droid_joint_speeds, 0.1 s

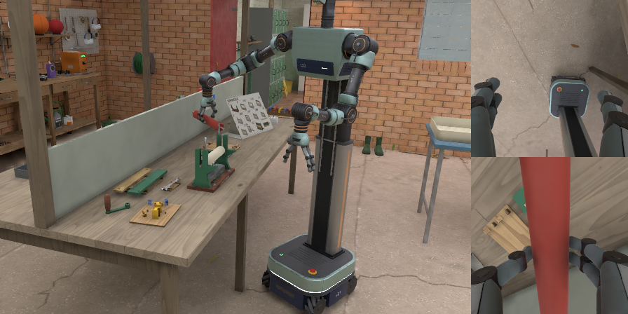R joints -13 63 89 58 -83 4, 357 -575 228, -12 -11 -99, 99 -8 -11, 40, tips 0 -28 144, 12 30 146, -12 30 146. L joints 15 -1 90 -1 -105 90, 508 241 203, 0 0 -100, 0 -100 0, 126, tips 0 75 145, 12 -74 147, -12 -74 147. Torso joints 942. Base. Camera 1920 1356 800, -65 -70 -31, -74 67 3

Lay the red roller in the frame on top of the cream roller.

[0.69, -0.43, 0.11, -0.41, -0.60, 0.54, 0.80, 0.000, 0.000, 0.000, 0.000, 0.000, 0.000, 0.000, 0.000, 0.000, 0.00, 0.00, 0.00, 0.00, 0.00, 0.00, 0.00, 0.000, 0.000, 0.000, 0.000, 0.000, 0.000, 0.000, 0.000, 0.000, 0.000, 0.000, 0.000, 0.00]
